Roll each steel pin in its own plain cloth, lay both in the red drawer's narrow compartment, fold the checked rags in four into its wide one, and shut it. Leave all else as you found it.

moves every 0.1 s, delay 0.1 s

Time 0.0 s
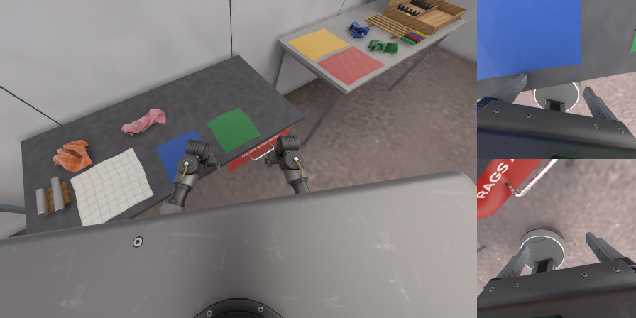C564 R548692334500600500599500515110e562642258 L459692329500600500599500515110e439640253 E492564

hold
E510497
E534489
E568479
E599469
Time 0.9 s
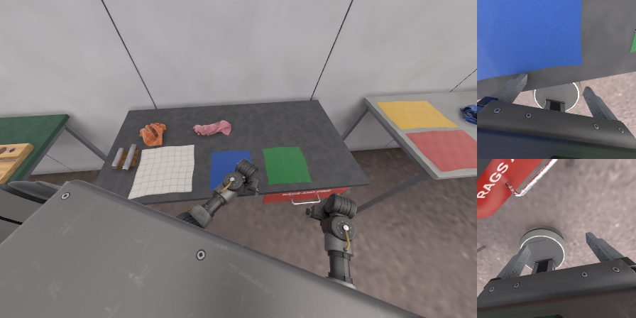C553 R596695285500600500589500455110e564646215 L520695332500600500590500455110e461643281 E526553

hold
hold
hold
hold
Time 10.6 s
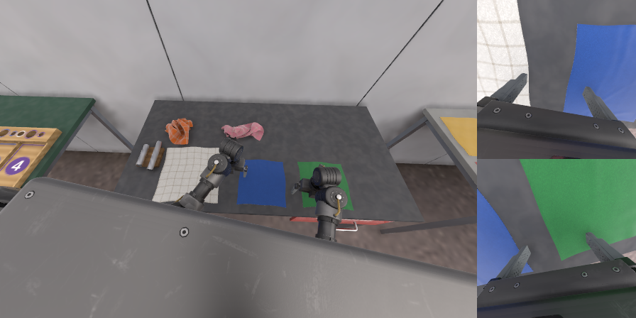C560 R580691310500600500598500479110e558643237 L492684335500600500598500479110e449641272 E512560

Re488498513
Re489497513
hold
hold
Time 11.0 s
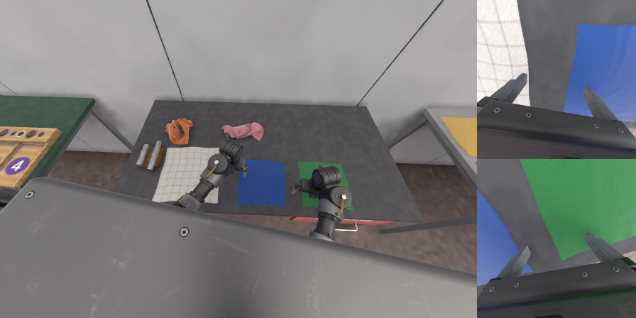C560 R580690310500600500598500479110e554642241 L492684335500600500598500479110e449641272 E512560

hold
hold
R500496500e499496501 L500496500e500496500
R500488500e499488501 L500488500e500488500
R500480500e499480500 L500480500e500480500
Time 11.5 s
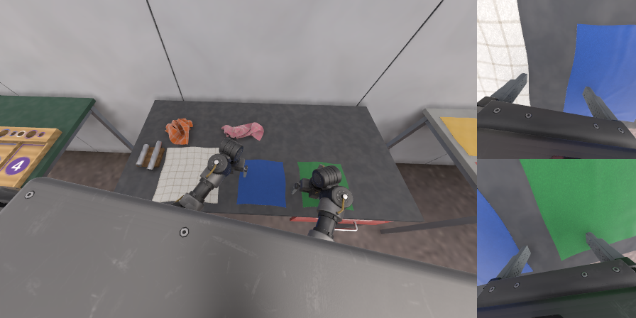C560 R580690310500600500598500479110e554641242 L492684335500600500598500479110e449640272 E512560

R500476500e500476500 L500476500e500476500
R500477500e501476499 L500477499e500476500
R500482500e502481499 L500483500e500481500
L500492500
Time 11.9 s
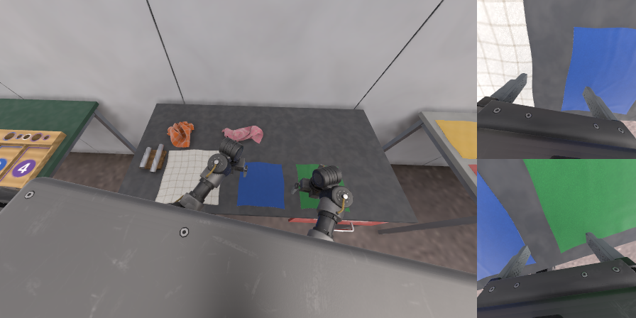C560 R580690310500600500598500479110e554642242 L492684336500600500598500479110e449641272 E512560

hold
hold
hold
L497498501501500500489
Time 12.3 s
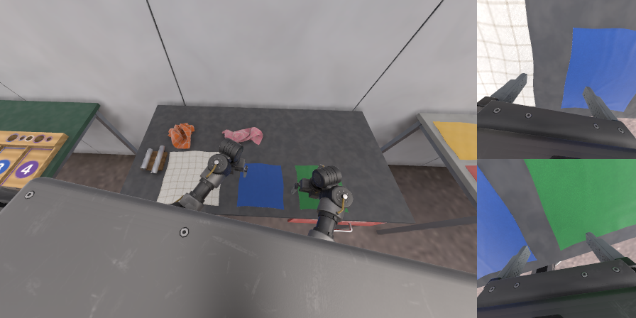C560 R580691310500600500598500479110e554642241 L492684335500600500598500479110e449641271 E512560

L482497504503498500500
L465495508505496499478
L453495511507495499500
L451495512508495499487
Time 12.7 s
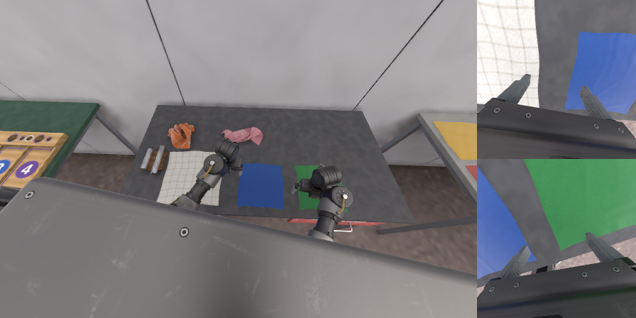C560 R580691310500600500598500479110e554642241 L483683338501600505598500482088e442642268 E512560

L452496512508495500500
L454496513508495499490
L453497513508495499500
L453497513508495499489
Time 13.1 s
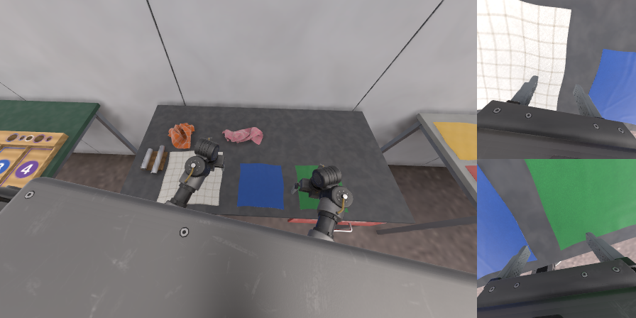C560 R580690310500600500598500479110e554642241 L465681343502599515599500489067e436643263 E512560

L453498513508495500500
L453499513507495500500
L453499513503496500500
L454500512498498500500
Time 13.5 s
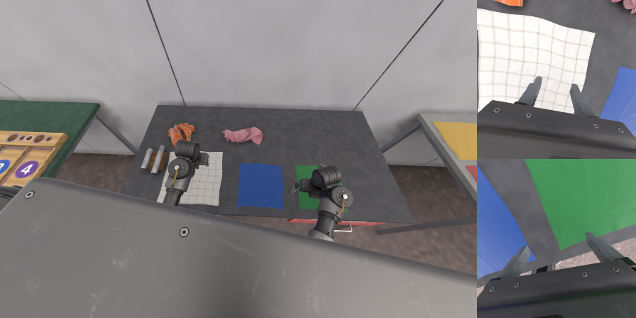C560 R580690310500600500598500479110e554642242 L447681348501597525600500495056e436644259 E512560

L454501512495500501500
L454503512494500501500
L453503512494500501500
L453504512494500501500
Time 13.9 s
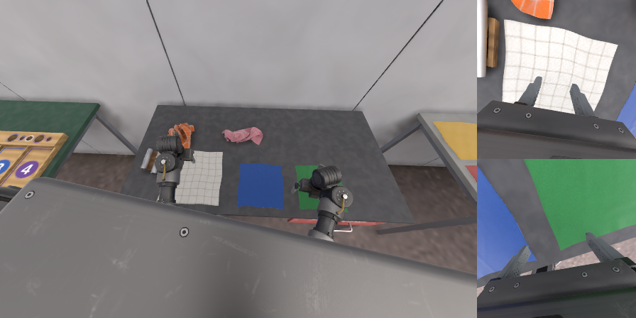C560 R580690310500600500598500479110e554642241 L429681352501598519600500496056e437643267 E512560

L453504512495500501500
L454505512495500501500
L454505513495500501500
L454506513494500500500
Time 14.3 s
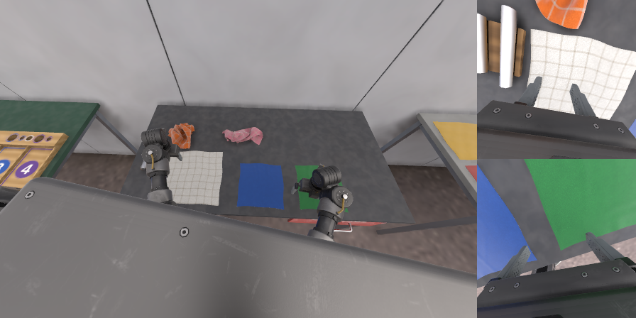C560 R580690310500600500598500479110e554642241 L411683357500599512600500496056e432640278 E512560

L454507514494499500500
L454508514494499501500
L454508514495500501500
L457508513495500501500
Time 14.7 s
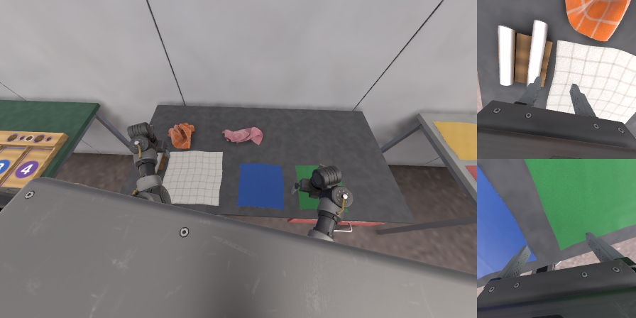C560 R580690310500600500598500479110e554642241 L393687362500600503600500497056e421635290 E512560

L471505508
hold
hold
hold
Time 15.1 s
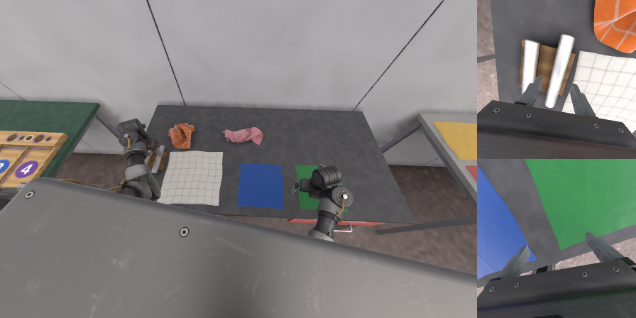C560 R580690309500600500598500479110e555642241 L383688365500600500600500496056e416631294 E512560

hold
L500500500
hold
L500500501
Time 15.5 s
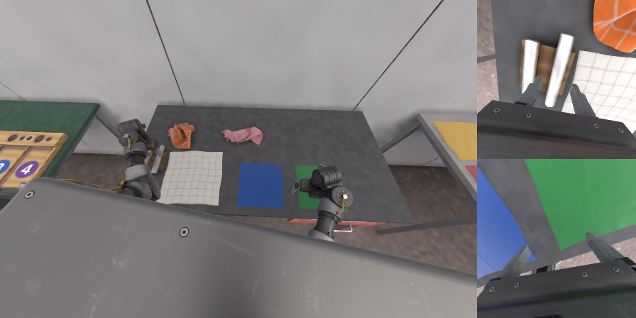C560 R580690310500600500598500479110e554642241 L383688365500600500600500496056e416632294 E512560

hold
hold
L500500500
hold
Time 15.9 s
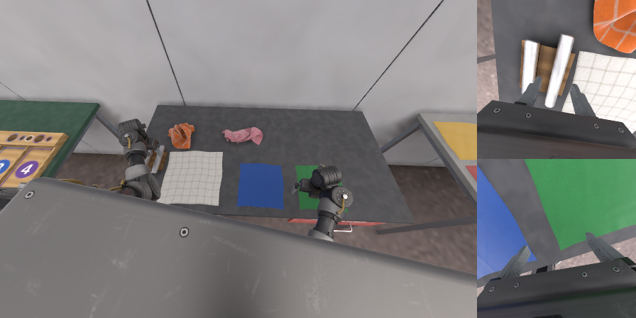C560 R580690310500600500598500479110e554642241 L383688365500600500600500496056e416631295 E512560

hold
L500509499500500500496
L500517499500500500492
L500521499
L500518499
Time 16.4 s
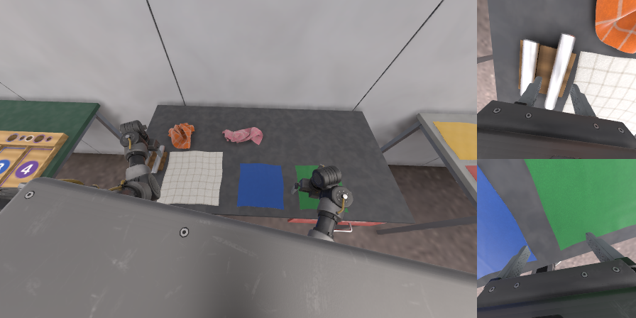C560 R580690310500600500598500479110e554642242 L383693365500600500600500496048e416631295 E512560

L500516499
L500513499
L500511500
L500509500
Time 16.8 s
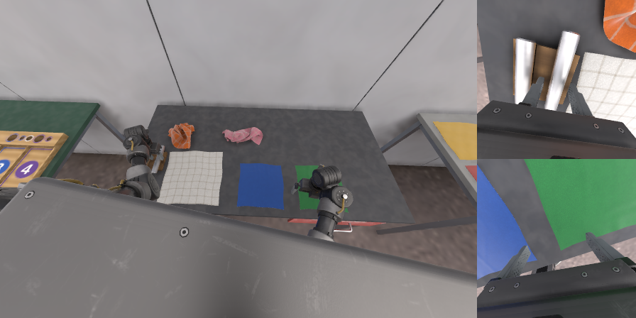C560 R580690310500600500598500479110e554642241 L383699365500600500600500496048e415631295 E512560

hold
hold
hold
hold
hold
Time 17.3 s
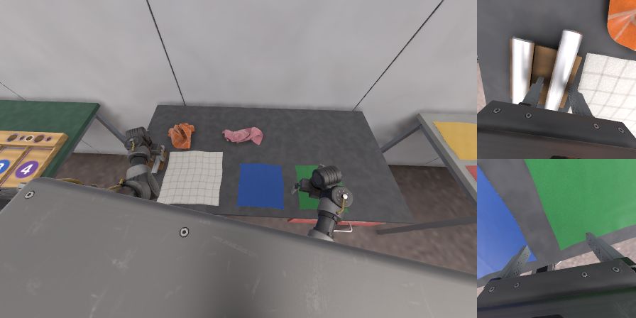C560 R580690310500600500598500479110e554642241 L383700365500600500600500496048e415631295 E512560

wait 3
L501500500500500500460
L501500500500500500460
L500500500500500500460
L500499500500500500460
hold
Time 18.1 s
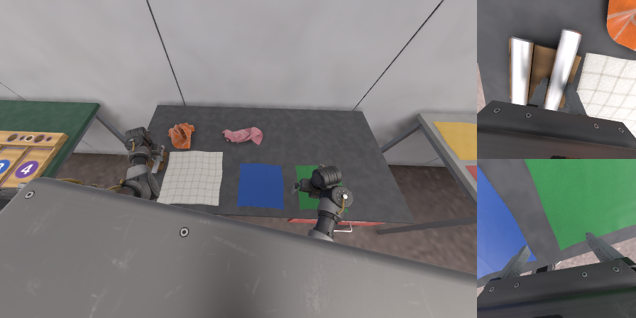C560 R580690310500600500598500479110e554642241 L383701365500600500600500496030e415631295 E512560

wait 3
L499497500
L499495500
L499491500
L500487500
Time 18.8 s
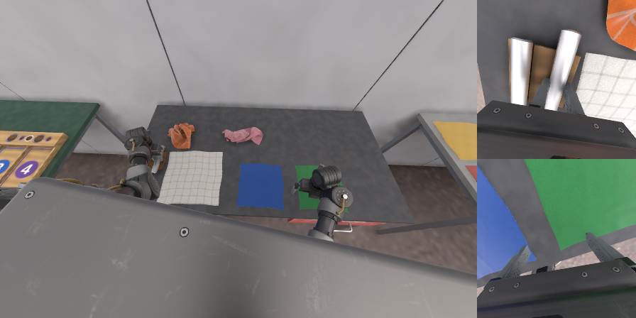C560 R580690309500600500598500479110e554642241 L384700364500600500600500496029e416631295 E512560

L501483499
L503481497
L504474496
L505474495
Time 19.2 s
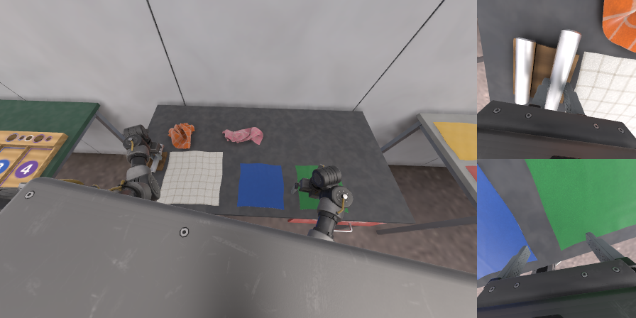C560 R580690309500600500598500479110e554642241 L384695364500600500600500496029e417632293 E512560

L504481497
hold
hold
hold
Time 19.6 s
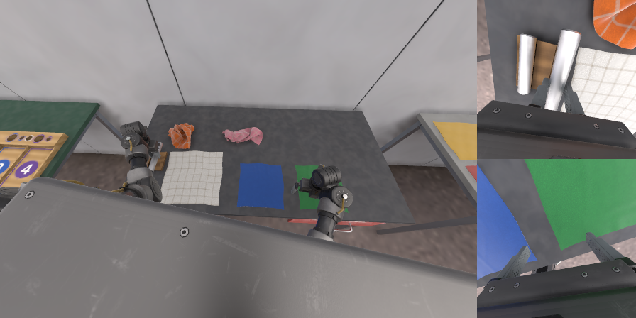C560 R580690310500600500598500479110e554642241 L385690363500600500600500496029e417633292 E512560

L500496499 B500500495
B500500481
R501500498 L502495500 B500500462
B500500447
